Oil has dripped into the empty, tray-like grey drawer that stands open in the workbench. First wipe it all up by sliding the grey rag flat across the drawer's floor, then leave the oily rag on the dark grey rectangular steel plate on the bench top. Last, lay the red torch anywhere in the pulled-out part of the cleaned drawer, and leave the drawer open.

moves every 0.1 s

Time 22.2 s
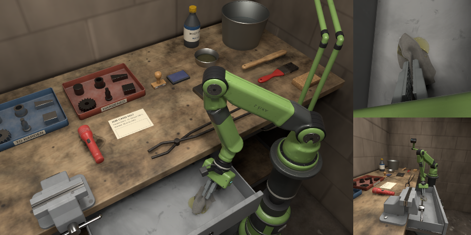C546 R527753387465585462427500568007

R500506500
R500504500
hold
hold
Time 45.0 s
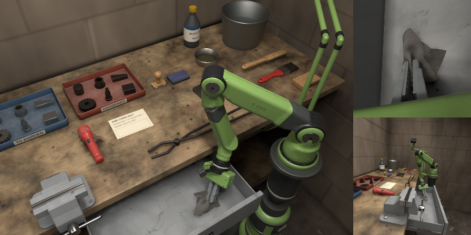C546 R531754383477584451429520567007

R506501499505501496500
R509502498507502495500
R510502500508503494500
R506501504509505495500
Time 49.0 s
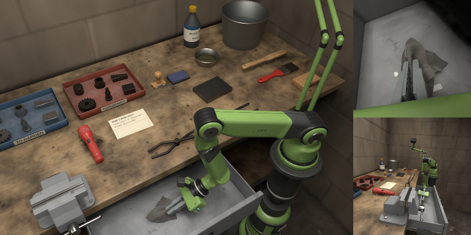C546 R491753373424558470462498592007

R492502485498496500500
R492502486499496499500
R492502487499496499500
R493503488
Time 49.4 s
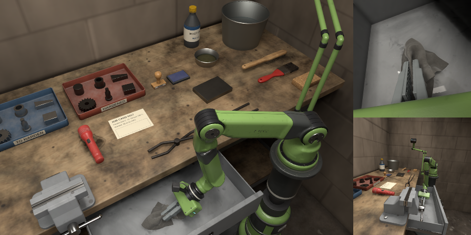C546 R487753367426557465457500590007

R493503488500497499500
R495502491
R497502494
R499503497500499500500
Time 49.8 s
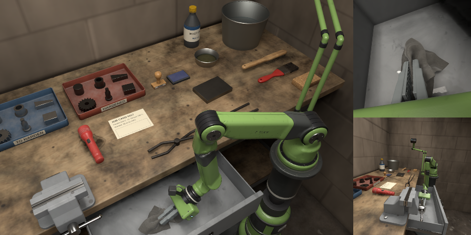C546 R485753364427557463455500589007

hold
R501502500
hold
hold
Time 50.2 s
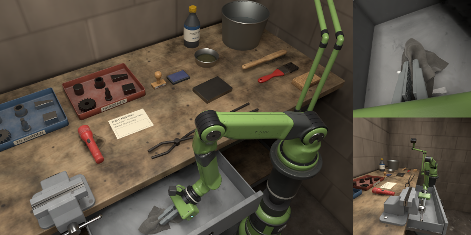C546 R485753364427557463455500589007

hold
hold
hold
hold
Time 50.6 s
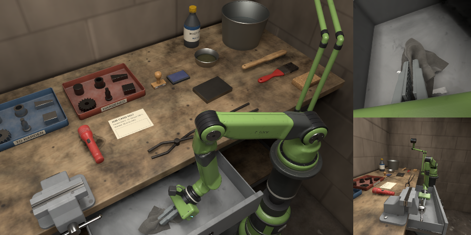C546 R485753364427557463455500589007

hold
R501491499498500497500
R500477499496501495500
R499462498494503494500
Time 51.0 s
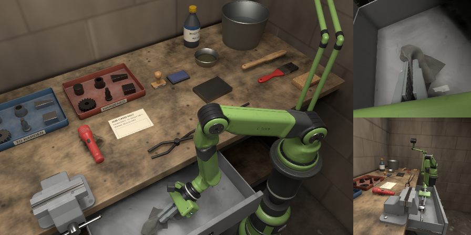C546 R485746364429559461456505590007

R498451498492503493500
R498446499492504494500
R497444501493504495500
R496445502493505496500
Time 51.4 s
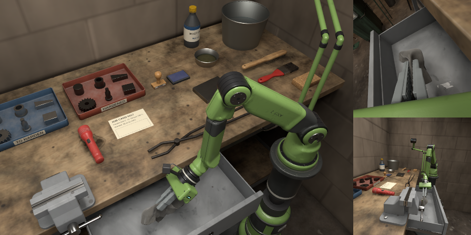C546 R484723363431560459462519591007

R494445505494506497500
R493446507495506498500
R493446508495507499500
R493447510495508500500
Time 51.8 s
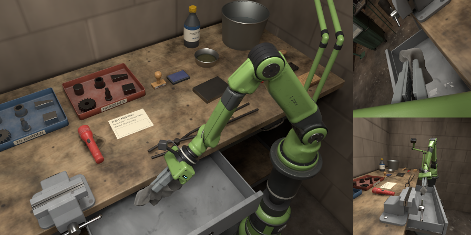C546 R481699367429559461472527592007

R495451514496510500500
R498465525497512497500
R500478535497514494500
R502488542498516493500
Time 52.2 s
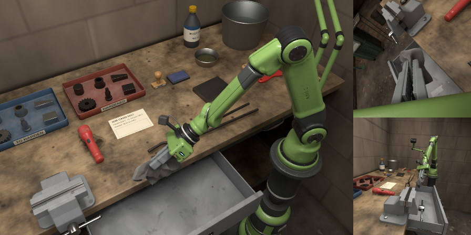C546 R481686379426562472491532594007

R504492546499518493500
R505494547499518494500
R505495547499518494500
R505495546499519494500
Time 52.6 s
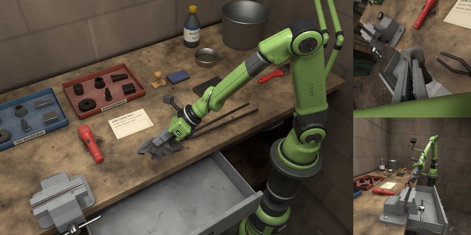C546 R483683399427568491519533592007

R504494546499519495500
R505493545499519496500
R505493546499519496500
R505493545500519496500
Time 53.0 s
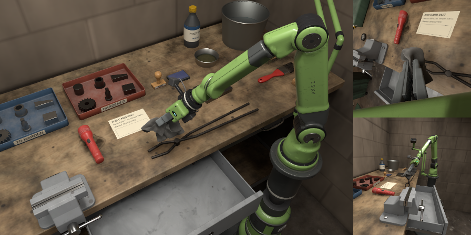C546 R485681418432573509546533583007

R506493545500519497500
R508493544501519498500
R511495542501520497500
R516497540500520496500
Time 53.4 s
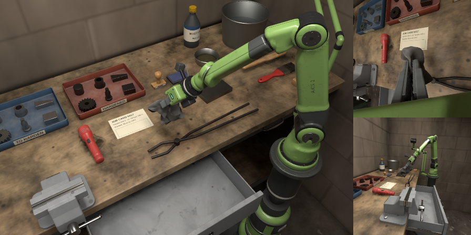C546 R489679436441576528569530566007

R522500537500519496500
R525501534501518496500
R527501533502519496500
R527502533502519496500
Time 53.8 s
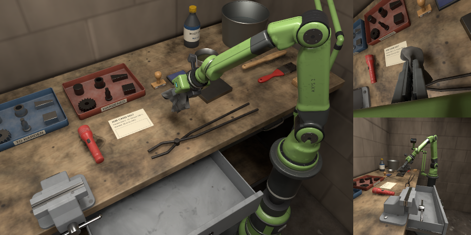C546 R500679451455578543586525545007

R527502532502518496500
R527502532502519496500
R527501532503519497500
R527501532503519497500
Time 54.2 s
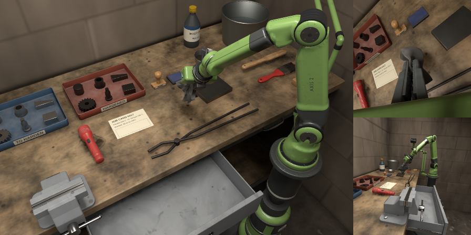C546 R512680465472578556596520520007

R526501531503519497500
R526501530504519497500
R527500530505518497500
R527500530506518497500
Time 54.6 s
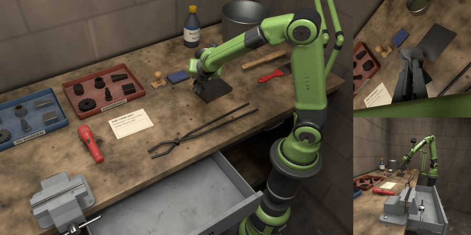C546 R524680479492576565599515494007

R527500530506518497500
R525503528506518497500
R524507526506517495500
R521517523506516493500
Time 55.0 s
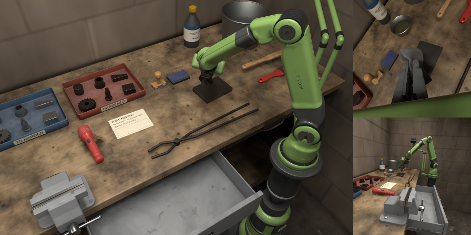C546 R535682490514569571595511470007

R517527520506515490500
R513534517506512489500
R510535514506510490500
R507532509504506494500
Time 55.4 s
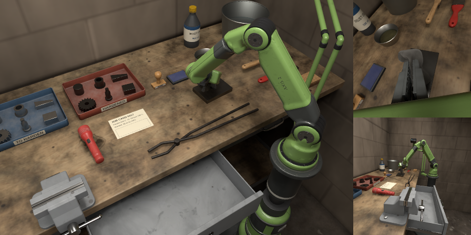C546 R540697497536560572589501454007

R504529504502503497500
R501524501
R500521500
R500514500
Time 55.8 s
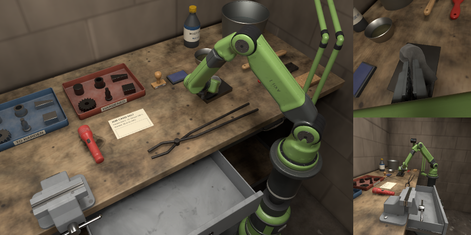C546 R541707498538558572588500453007

R500507499
R500503500
hold
R500501500
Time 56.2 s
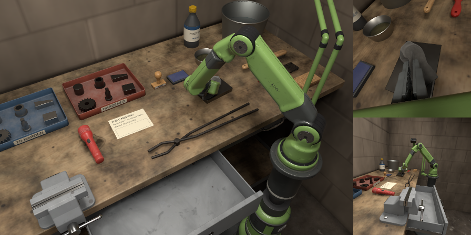C546 R540708498538558572588500453007

hold
R500500500500500500540
R500500500500500500540
R500500500500500500540
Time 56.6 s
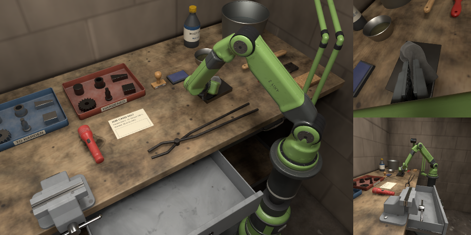C546 R540708498538558572588500453011

R500500500500500500540
R500500500500500500540
hold
hold
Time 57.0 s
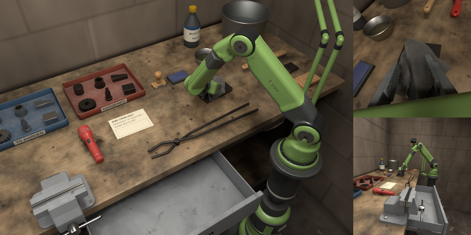C546 R540708498538558572588500453056

hold
R500500500
hold
hold
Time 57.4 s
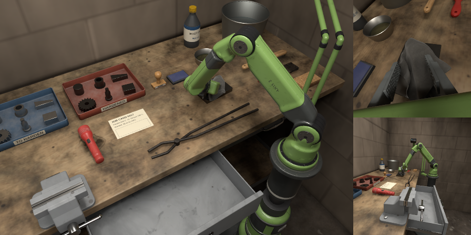C546 R540708498538558572588500453056

R499490499
R498479497500500500497
R495469494500499500500
R490466491500498499500
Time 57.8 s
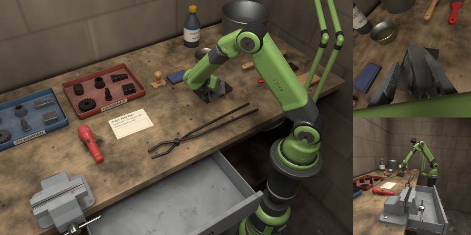C546 R539698496537558572589500454054

R477470484499493499500
R464480478498489499500
R455487474498487500500
R452490472498485500500
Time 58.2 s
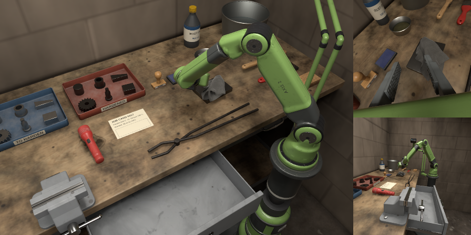C546 R523689486525560576595498470053

R450491470498485500500
R450492470498486501503
R449492469498486502503
R450492470499486502500
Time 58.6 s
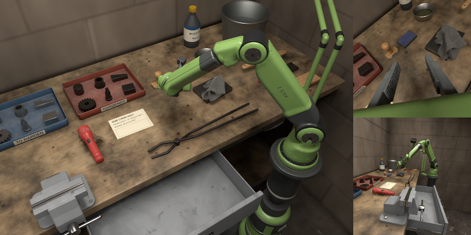C546 R501686473508562578600499491056

R450492470499486502500
R451492469499487503500
R451494468498488503500
R452497467498488502500
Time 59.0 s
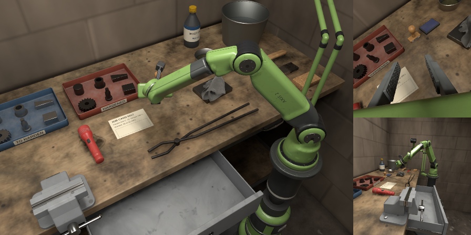C546 R480683459492564576600502509056

R452502465499487501500
R455506463499487500500
R455509462499487500500
R455509462499488501500
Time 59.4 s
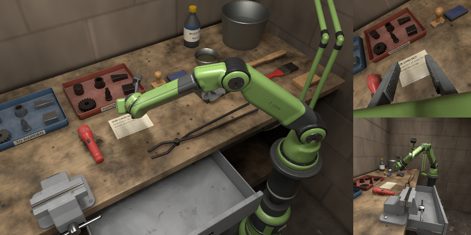C546 R460685443478565573596502527056

R455509462499488502500
R455509461499488503500
R457512462499489503500
R458516463499489504500
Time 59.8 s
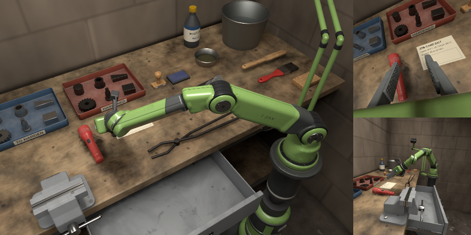C546 R441690426464565567590506543056

R462520468499490504500
R467522472499492503500
R478517482499495502500
R488510491500497502500
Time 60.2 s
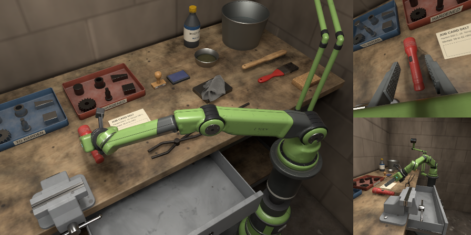C546 R430697416455564562585510551056

hold
hold
hold
R500500500
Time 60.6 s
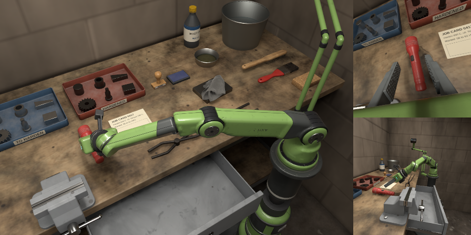C546 R429698416454564562585510552056

R499501500
R497509503
R496518506
R496524507
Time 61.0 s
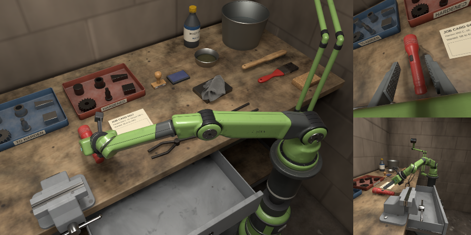C546 R428703418454564562585510552056

R496524506
R496522505
R497519504
R498512502
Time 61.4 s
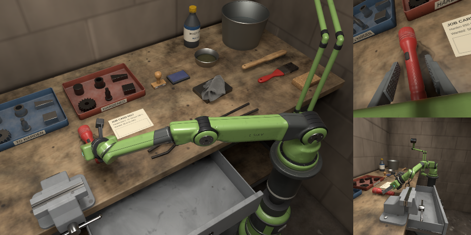C546 R427712419454564562585510552056

R499508502
hold
hold
hold
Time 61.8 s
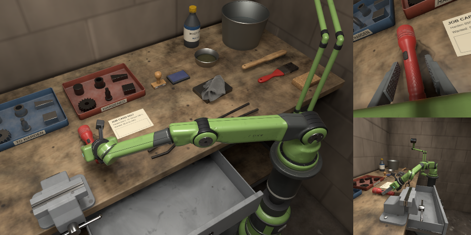C546 R426713420454564562585510552056

R500500499500500500460
R500500500500500500460
R500500500500500500460
hold
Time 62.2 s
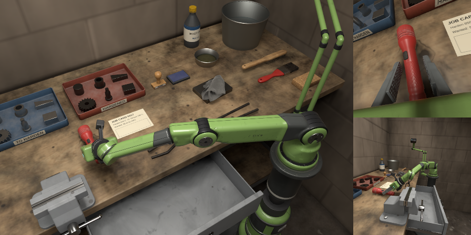C546 R426713420454564562585510552041

R500500500500500500460
R500500500500500500466
hold
hold
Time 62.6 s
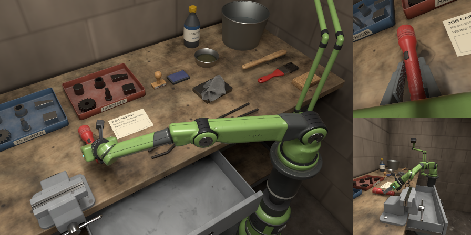C546 R426713420454564562585510552029

R501496499
R502488497
R502475494
R505463491
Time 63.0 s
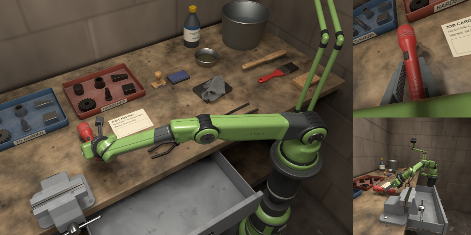C546 R427706418454564562585510552029

R505465492
R503482496
hold
hold
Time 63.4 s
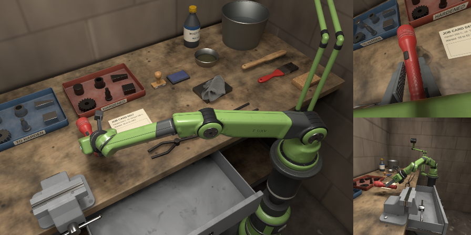C546 R428699417454564562585510552029

R503499497500496497500
R508499494500493494500
R514498492501489492500
R519498489500486490500
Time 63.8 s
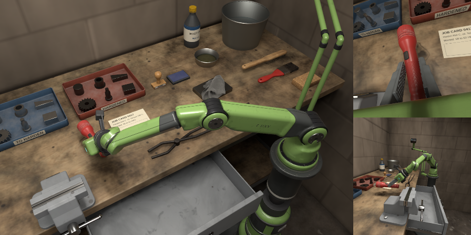C546 R433699414453568556578502562029

R521497487500484490500
R522498486499484490500
R523498485499483492500
R524497485499482493500
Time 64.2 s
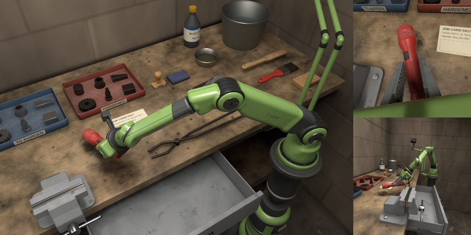C546 R442698408450575543560494580029

R524497485499482494500
R525496484498482495500
R525496484498482496500
R525496484498481498500
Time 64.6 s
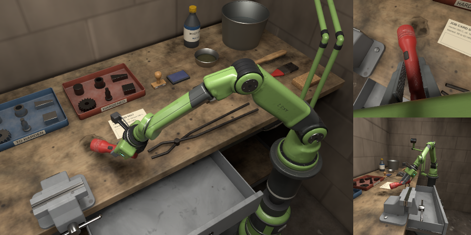C546 R453697401445579527535493593029

R526498483498481499500
R527499482499481499500
R527501482499481499500
R528504482498481500500
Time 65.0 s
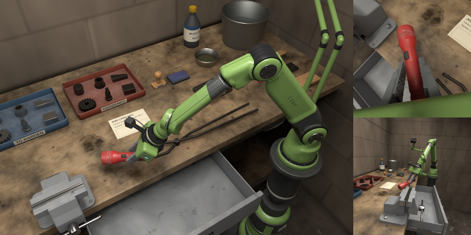C546 R465697393441580508506495600029

R529506482498481501500
R530506481498481501500
R531506480498481502500
R531506480497482503500
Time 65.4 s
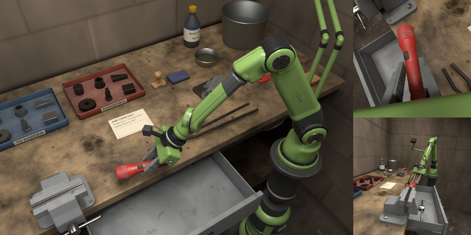C546 R478700385439579488478497597029

R533506479497482505500
R534506479497482506500
R535507479497482506500
R535510480497483505500
